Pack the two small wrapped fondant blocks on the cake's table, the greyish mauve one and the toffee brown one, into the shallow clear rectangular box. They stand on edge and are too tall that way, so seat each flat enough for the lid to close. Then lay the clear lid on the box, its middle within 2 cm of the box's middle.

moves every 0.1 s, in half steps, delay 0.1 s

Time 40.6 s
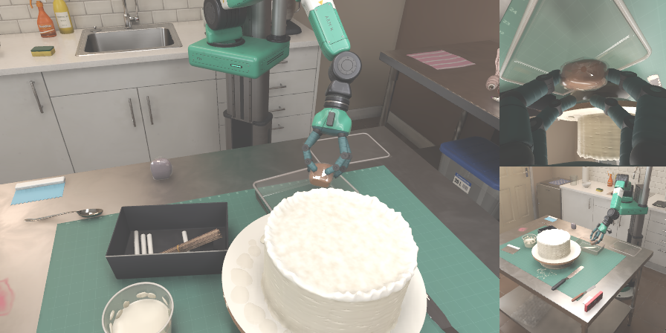C534 R544630440478581446593500462049t518469646i518534646m482517644r482483644e527529522

R500498500
R500504500
R500518500
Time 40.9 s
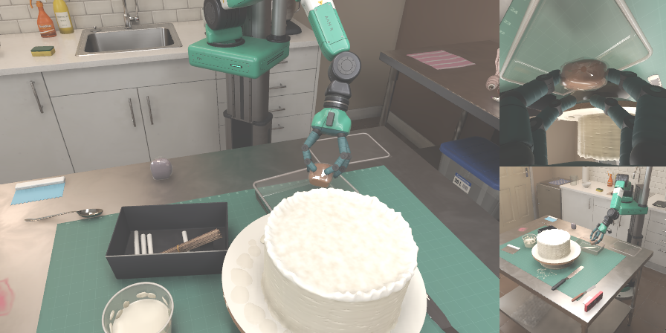C534 R544630440478581446593500462049t518469646i518534646m482517644r482483644e527529522

R500534500
R500548500
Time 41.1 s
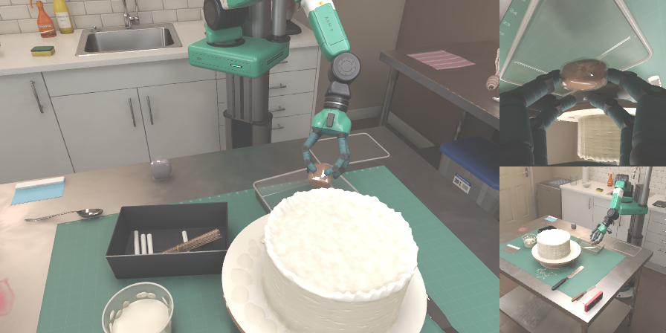C534 R544632440478581446593500462049t518469646i518534646m482517644r482483644e527530522

R499552502
R499546502
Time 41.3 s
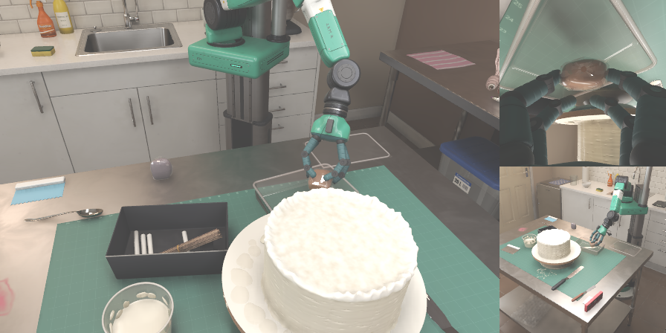C534 R544636440478581446593500462049t518469646i518534646m482517644r482483644e528533520

R500536500
R500526500
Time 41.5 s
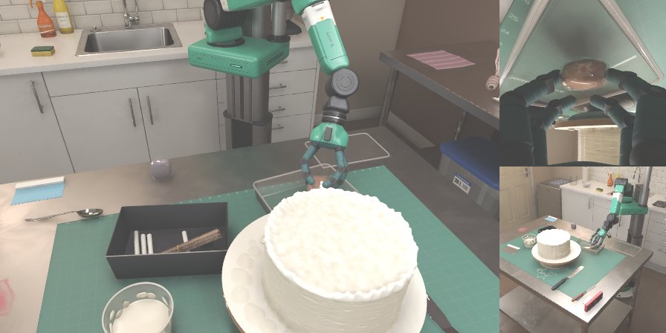C534 R544641440478581446593500462049t518469646i518534646m482517644r482483644e529537519

R500520500t500506499i500491499
Rt500501500i500498500
